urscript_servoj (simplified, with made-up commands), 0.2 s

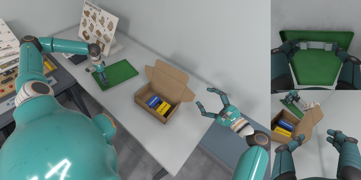R joints 47 59 -12 82 132 -66 -24, 558 -222 234, 28 95 -16, 64 -6 77, 60, tips 0 -39 146, 12 38 147, -12 38 147. L joints 57 89 -55 115 90 -78 -62, 388 371 23, 1 -1 -100, 23 97 -1, 94, tips 0 55 146, 12 -56 147, -12 -56 147. Torso joints 476. Base. Camera 74 -247 759, 44 42 -80, 71 -71 2
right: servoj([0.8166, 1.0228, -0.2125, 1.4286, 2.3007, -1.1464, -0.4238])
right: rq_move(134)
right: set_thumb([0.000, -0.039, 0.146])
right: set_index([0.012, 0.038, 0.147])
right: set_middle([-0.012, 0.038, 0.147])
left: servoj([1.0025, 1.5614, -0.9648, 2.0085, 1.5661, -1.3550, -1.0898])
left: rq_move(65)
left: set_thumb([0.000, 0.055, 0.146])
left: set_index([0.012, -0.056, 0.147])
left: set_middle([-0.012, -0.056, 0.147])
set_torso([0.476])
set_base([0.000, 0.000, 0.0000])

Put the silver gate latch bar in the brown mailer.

right: servoj([0.8193, 1.0239, -0.2121, 1.4291, 2.3006, -1.1460, -0.4223])
right: rq_move(133)
left: servoj([1.0098, 1.5645, -0.9621, 2.0136, 1.5682, -1.3651, -1.0850])
left: rq_move(96)
left: set_thumb([0.000, 0.023, 0.143])
left: set_index([0.012, -0.033, 0.147])
left: set_middle([-0.012, -0.033, 0.147])
